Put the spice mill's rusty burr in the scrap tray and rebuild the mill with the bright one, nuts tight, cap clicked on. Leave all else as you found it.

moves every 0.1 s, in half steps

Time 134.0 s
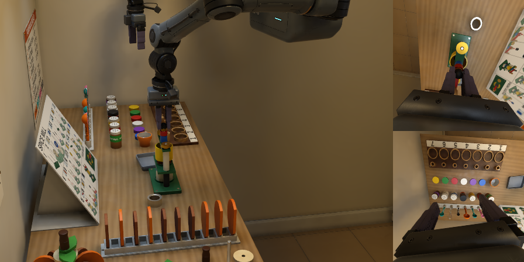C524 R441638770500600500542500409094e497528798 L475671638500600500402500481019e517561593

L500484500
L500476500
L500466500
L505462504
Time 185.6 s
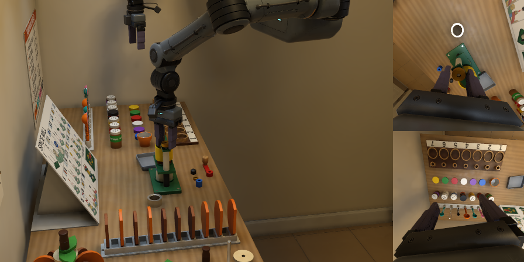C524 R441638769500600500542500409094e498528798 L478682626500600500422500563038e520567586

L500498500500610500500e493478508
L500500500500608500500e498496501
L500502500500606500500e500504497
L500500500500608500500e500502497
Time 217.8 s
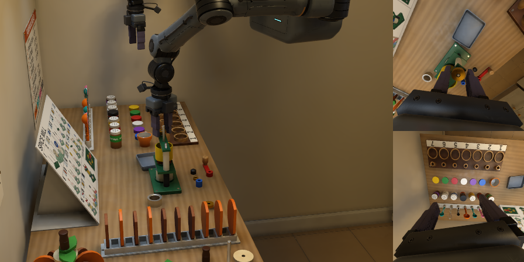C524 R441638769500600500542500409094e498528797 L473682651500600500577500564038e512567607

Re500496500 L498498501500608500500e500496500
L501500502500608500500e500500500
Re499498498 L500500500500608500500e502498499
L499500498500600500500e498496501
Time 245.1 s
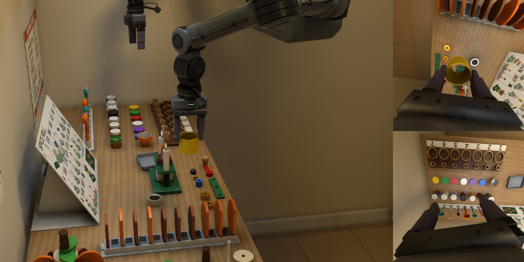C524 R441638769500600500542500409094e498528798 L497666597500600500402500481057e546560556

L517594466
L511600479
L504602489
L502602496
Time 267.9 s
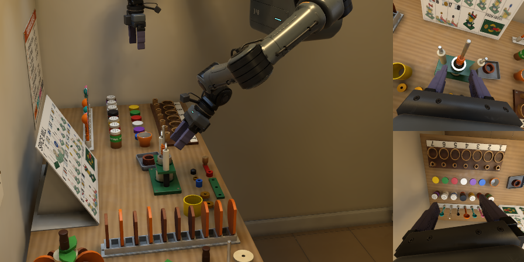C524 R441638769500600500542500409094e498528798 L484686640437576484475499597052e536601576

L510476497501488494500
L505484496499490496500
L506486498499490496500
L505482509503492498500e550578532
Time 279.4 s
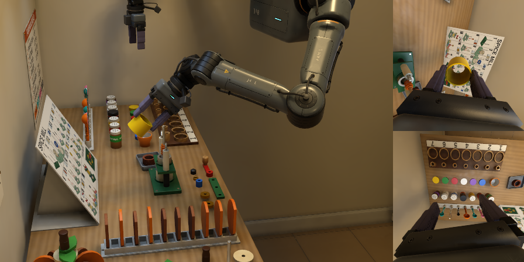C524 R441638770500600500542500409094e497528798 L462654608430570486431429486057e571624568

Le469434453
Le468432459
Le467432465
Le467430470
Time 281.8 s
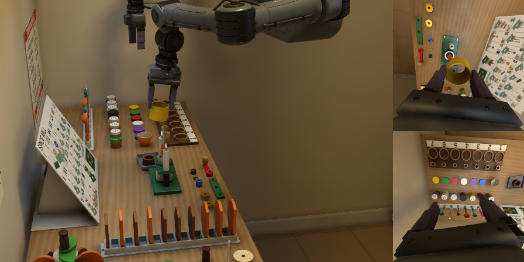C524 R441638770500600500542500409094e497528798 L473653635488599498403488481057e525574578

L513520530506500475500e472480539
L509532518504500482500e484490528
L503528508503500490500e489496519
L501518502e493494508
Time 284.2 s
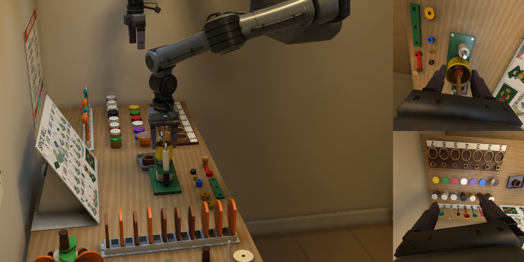C524 R441638770500600500542500409094e498528798 L475689638500600500402500481057e519584591

L499504498
hold
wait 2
L500504500
L500506500500500500515
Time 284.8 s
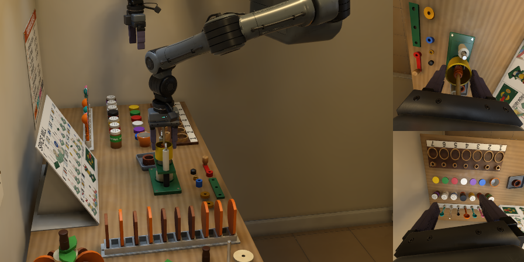C524 R441638769500600500542500409094e498528798 L475689638500600500402500481057e519584591

hold
hold
hold
hold
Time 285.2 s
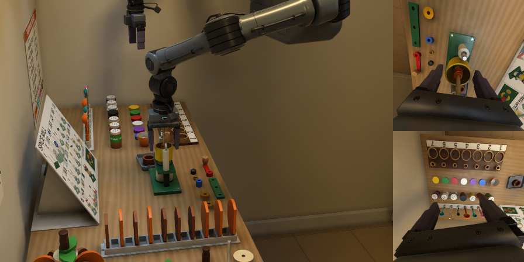C524 R441638770500600500542500409094e498528798 L475690638500600500402500481072e519584592

hold
L500498500
L500486500
L500470500
L500442500
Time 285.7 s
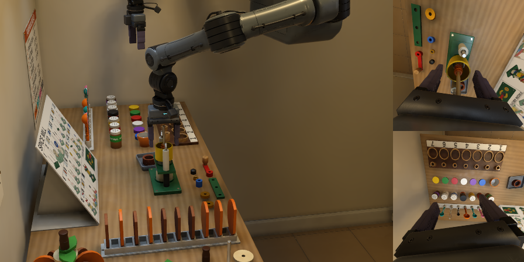C524 R441638770500600500542500409094e498528798 L475685638500600500402500481072e519583591

L500418500e497446487
L500408500e499434486
L504410499500500500470e500424487
Re502498499 L519428495e508438484
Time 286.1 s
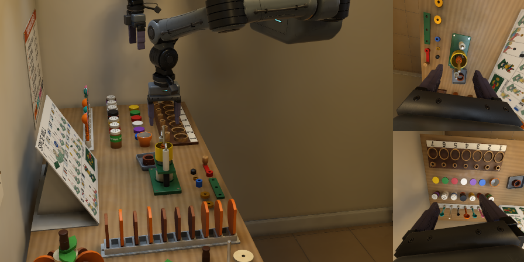C524 R441638770500600500542500409094e498528798 L476665638499600500402499481072e519569587

L531450491e512448480
L560478486e521460468
L581494480e530478457
L594512478
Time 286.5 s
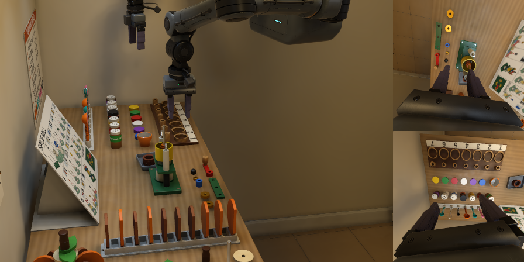C524 R441638769500600500542500409094e498528797 L490661634499600500402499481042e524560579

L594522478
L590538478
L584552481
L572570485
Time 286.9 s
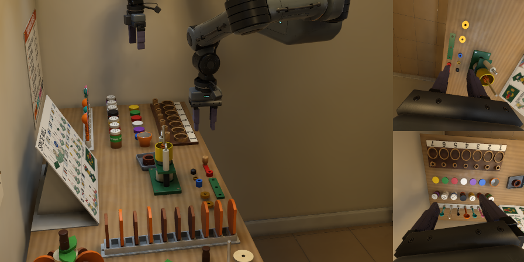C524 R441638769500600500542500409094e498528797 L508669630499600500402499481042e531565569

L557582486
L541590491
L526596495
L513600497
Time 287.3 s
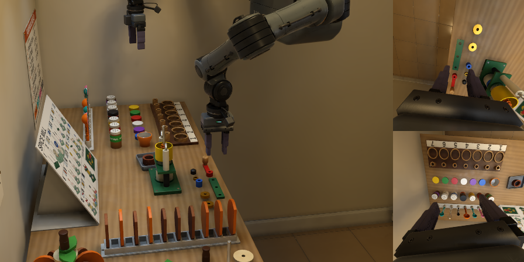C524 R441638770500600500542500409094e498528797 L518691628500600500402500481042e534580568

L506598498
L503584498
L500566500
L500540500
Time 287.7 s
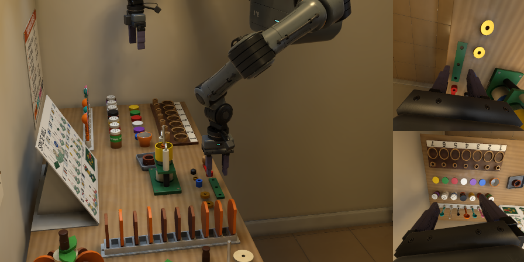C524 R441638770500600500542500409094e498528797 L519709628500600500402500481042e535593571

L498518501e496506508
L499506498
L499502498500500500500
L502500499
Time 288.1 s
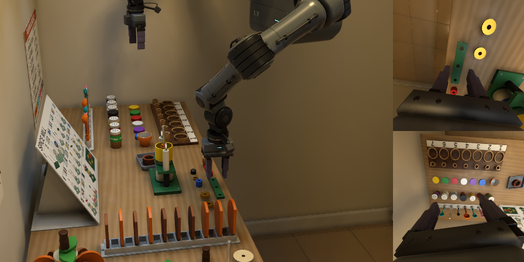C524 R441638770500600500542500409094e498528797 L518710627500600500402500481042e535594572

hold
L500502500
L500514500
L502528499
L502540499e512534506
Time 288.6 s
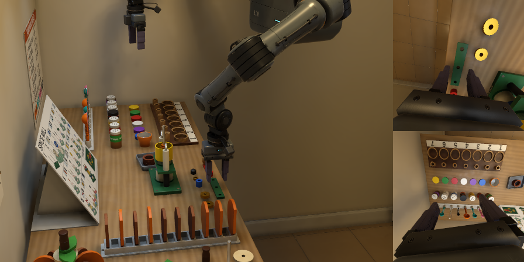C524 R441638770500600500542500409094e498528797 L519713627500600500402500481042e535596572

L500546500e519544505
L500536500e515534506
L499520498
hold
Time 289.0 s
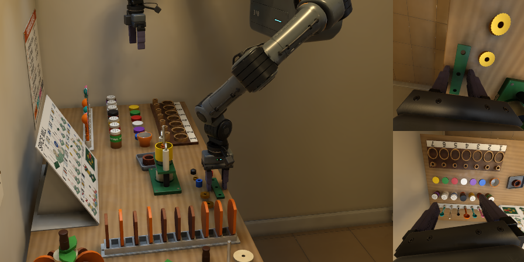C524 R441638770500600500542500409094e498528797 L518721627500600500402500481042e538603574

L501502502
L501500502500500500460
L500500500500500500460
L500500500500500500460
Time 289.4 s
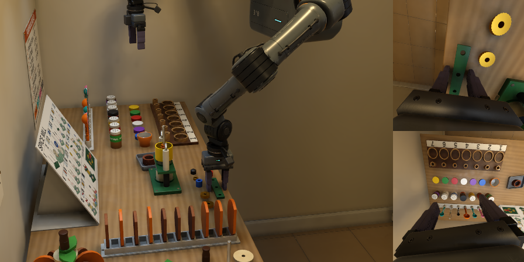C524 R441638770500600500542500409094e498528797 L518721627500600500402500481038e538603574

L500500500500500500462
hold
hold
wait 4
L500486500
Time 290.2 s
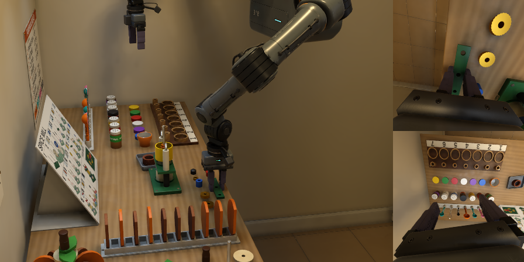C524 R441638770500600500542500409094e498528797 L518721627500600500402500481025e538603574

L500466500
L499440498
L500418500
L500406500e493442478
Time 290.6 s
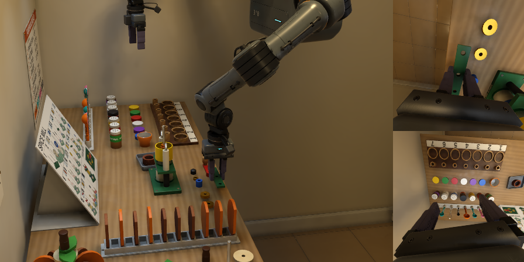C524 R441638770500600500542500409094e498528797 L518709627500600500402500481025e538596570

L499400498e492438481
L496398501e494436482
L490400503e491436489
L476402506
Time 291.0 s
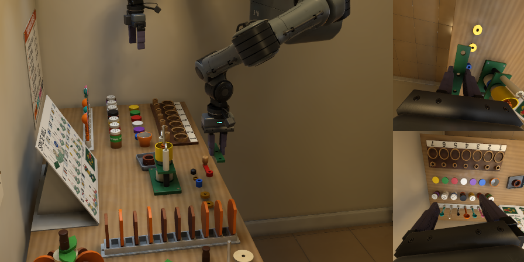C524 R441638769500600500542500409094e498528797 L517686628500600500402500481025e537582566

L465406510
L450414514
L437426516e470434526
L422442520e462430539
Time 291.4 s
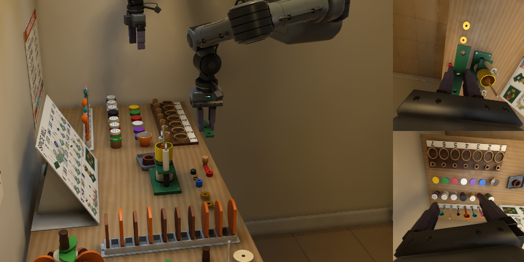C524 R441638770500600500542500409094e498528797 L507667630500600500402500481025e532568569

L412456520e463452547
L406470522
L404484524
L413496522
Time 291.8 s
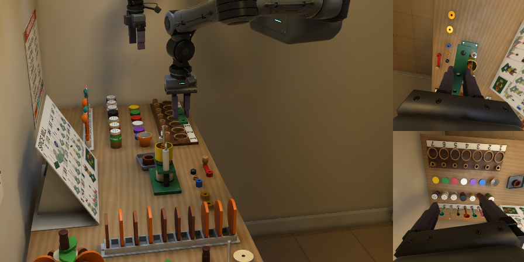C524 R441638769500600500542500409094e498528797 L486660635500600500402500481025e524562580

L429508520
L453526511
L475538504
L491532502
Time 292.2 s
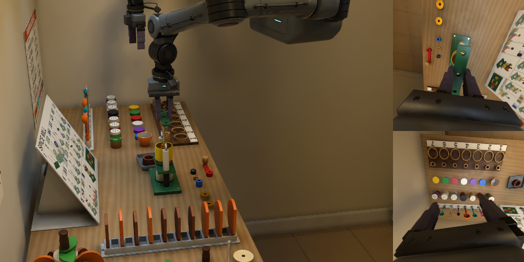C524 R441638770500600500542500409094e498528797 L475665638500600500402500481025e519566588

L498518501
L500508500
hold
hold
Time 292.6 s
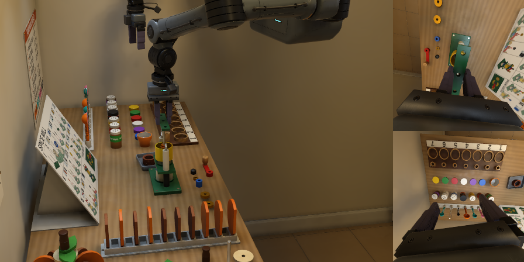C524 R441638770500600500542500409094e498528797 L475667638500600500402500481025e519567588

L500506497
L502514496
L503522498
L500526500
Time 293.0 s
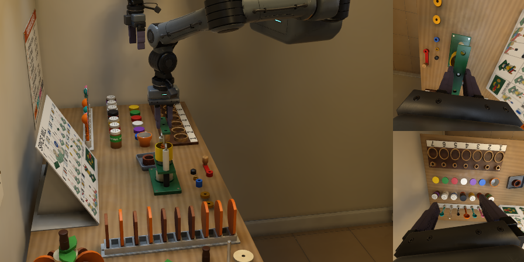C524 R441638769500600500542500409094e498528797 L475671638500600500402500481025e519569588

L500536500e496518508
L500544500e496520511
L500536500
L500524500
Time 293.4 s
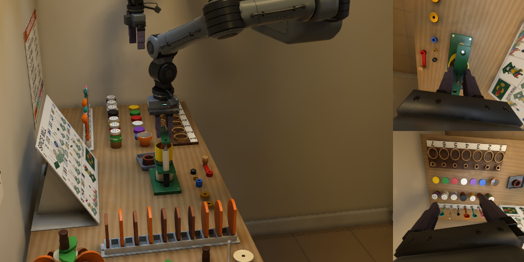C524 R441638770500600500542500409094e498528797 L475679638500600500402500481025e518573590

L500526500
L500532500
L500526500
L500514500
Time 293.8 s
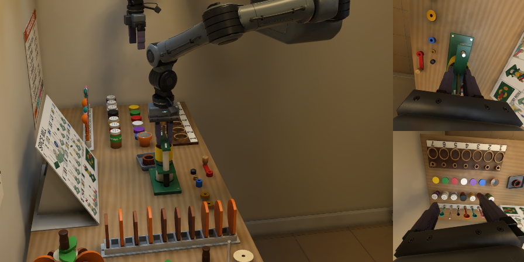C524 R441638770500600500542500409094e498528797 L475685638500600500402500481025e518577591

hold
L500502500
hold
hold
L500502500500500500517
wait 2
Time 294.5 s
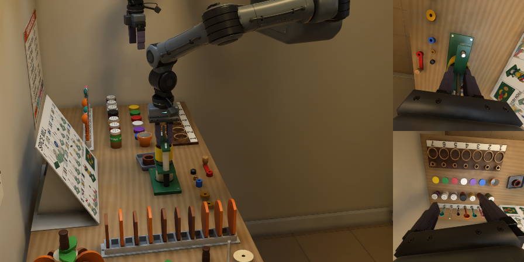C524 R441638769500600500542500409094e498528797 L475685638500600500402500481025e518578592

hold
hold
hold
L500496500
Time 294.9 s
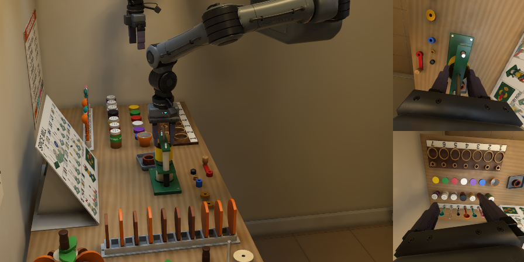C524 R441638770500600500542500409094e498528797 L475685638500600500402500481042e518578592

L500484500
L500468500
L500440500
L500416500500498500500
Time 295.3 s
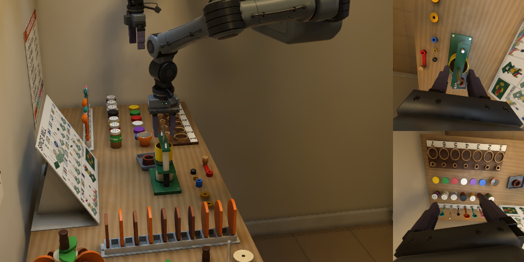C524 R441638770500600500542500409094e498528797 L475675638500600500402500481042e518573590

L505412496500490500500e507444479
L511424491500484500500
L528448478500478500500
L547474466499472498500e529474452
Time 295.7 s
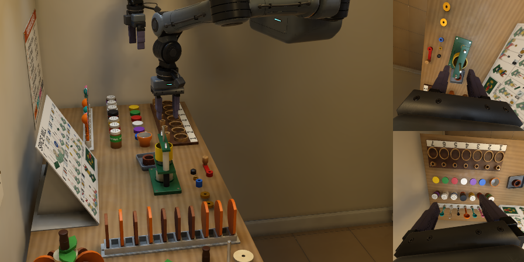C524 R441638770500600500542500409094e498528798 L480661634499600500406499467042e522564583

L561494458500468497500e535474447
L570508453502466499500e543494441
L572522449500464500500e548514438
L569536452500464500500e547526443
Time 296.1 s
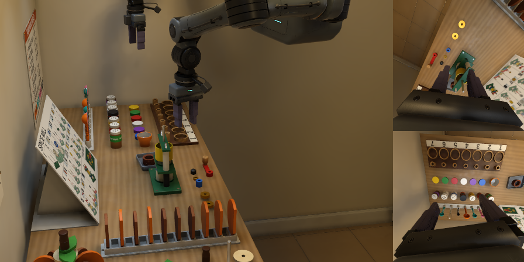C524 R441638769500600500542500409094e498528797 L495664624499600500418500443042e531562570

L561550458500464500500e542530452
L553560464500464500500e539548462
L545572470500464497500
L534580476500464500500
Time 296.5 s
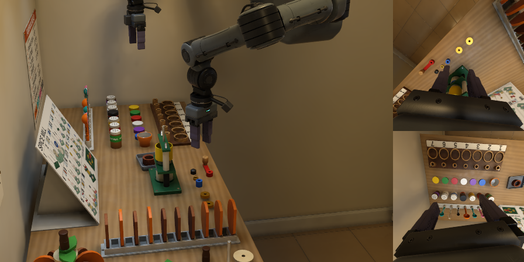C524 R441638769500600500542500409094e498528797 L506678616500600500437500422042e539572562

L522584483500464500500
L515588491500464500500
L506590495500464500500
L503588498500466500500e501554514
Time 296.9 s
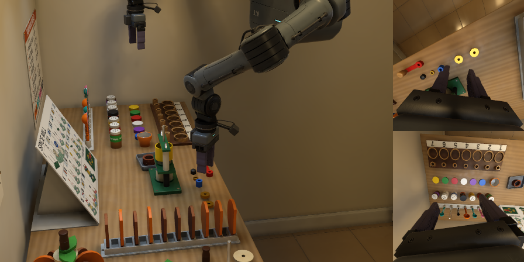C524 R441638770500600500542500409094e498528797 L509698614500600500461500408042e542586562

L502576499500470500500
L500558500500476500500
L500538500498486501500
L497520500
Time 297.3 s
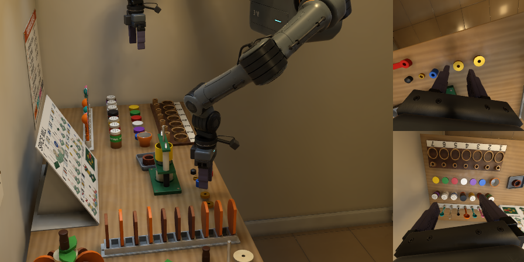C524 R441638770500600500542500409094e498528797 L509709614500600500475500403042e542595565

hold
L500500500
hold
hold
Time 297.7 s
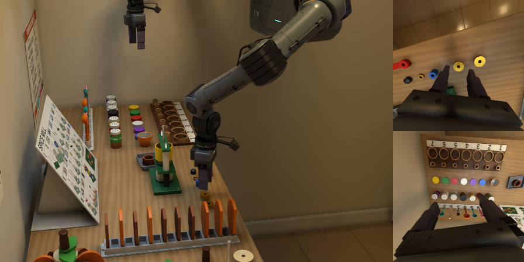C524 R441638770500600500542500409094e498528797 L509710614500600500475500403042e542595565

L500514500
L500530500
L503542500
L502546499
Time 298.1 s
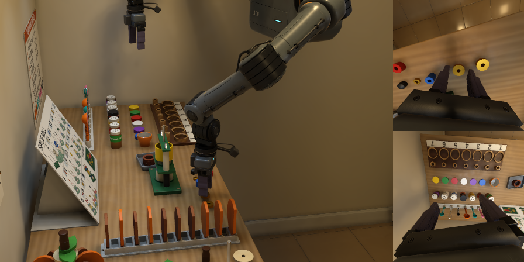C524 R441638770500600500542500409094e498528797 L509717614500600499475500403042e542599567

L500534500e497516512
L498520501e496506508
hold
L502502499
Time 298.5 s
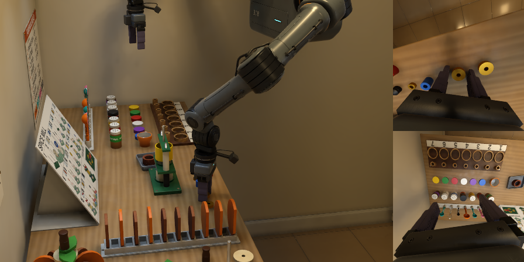C524 R441638770500600500542500409094e498528797 L509721614500600500475500403042e542602569

L502500499500500500460
L500500500500500500460
L500500500500500500460
hold
L500500500500500500471
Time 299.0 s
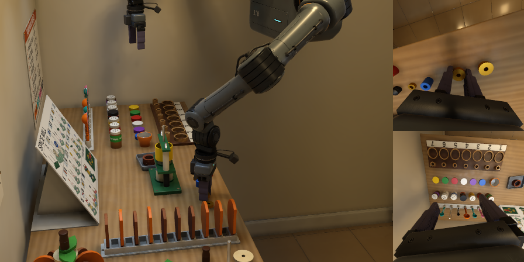C524 R441638770500600500542500409094e498528797 L509721614500600500475500403028e542602569

hold
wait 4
L500484500
L500466500
L499438498500494500500
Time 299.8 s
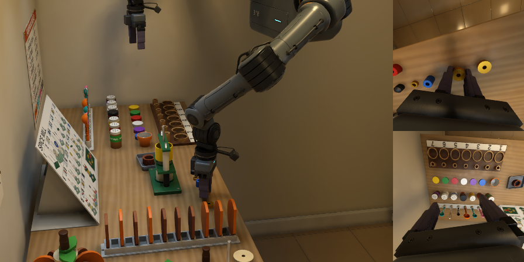C524 R441638770500600500542500409094e498528797 L509717614500600500475500403028e542600568

L500414500502490499500e505452471
L500402500500488500500e504444472
L497396502500486500500e503444478
L490396510502486499500e498444484
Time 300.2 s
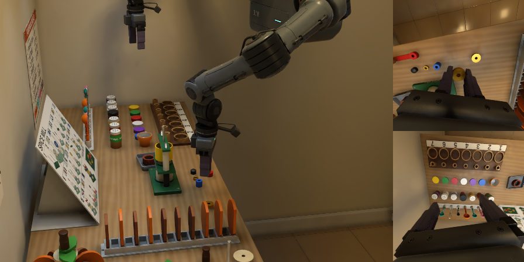C524 R441638770500600500542500409094e498528797 L509696614499600500484500401028e544588561

L482398516500486497500e486446495
L472404526499486498500e475454510
L461412538500486500500e464458523
L449426552500486500500e448450541
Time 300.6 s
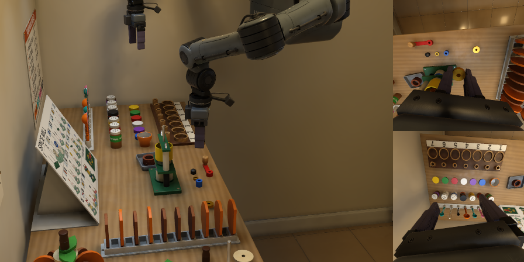C524 R441638770500600500542500409094e498528797 L503675620500600500494500400028e539577563

L439442562500486500500e435448560
Re500502503 L433460567500486500500e439466568
L428474571500488500500
L428486574500488500500
